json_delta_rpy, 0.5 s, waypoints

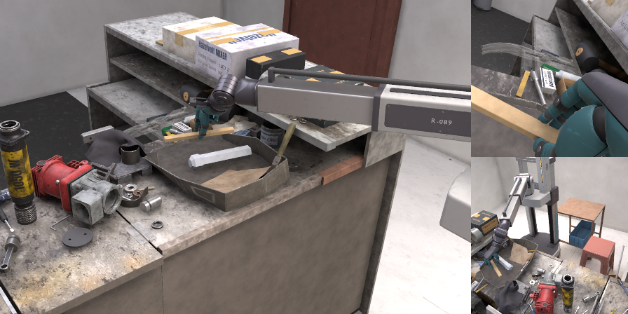R 860 341 77, 12 15 -98, 91 -42 5, 15, tips 15 32 122, 24 62 123, 6 63 122, -8 29 64, -17 31 57. Camera -337 1227 850, 66 -57 -50, -64 -77 4

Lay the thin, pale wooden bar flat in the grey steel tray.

{"arm": {"position": {"x": 1.8, "y": -1.0, "z": -13.1}, "rotation": {"roll": 0.5, "pitch": -0.3, "yaw": -1.0}, "grip": 0.01, "thumb": {"thumb_x": 2.3, "thumb_y": 16.4, "thumb_z": -6.5}, "index": {"index_x": -1.2, "index_y": -8.8, "index_z": -2.7}, "middle": {"middle_x": 0.2, "middle_y": -7.2, "middle_z": -2.9}, "ring": {"ring_x": -0.2, "ring_y": -0.3, "ring_z": -0.5}, "little": {"little_x": 0.7, "little_y": -0.1, "little_z": 1.1}}}
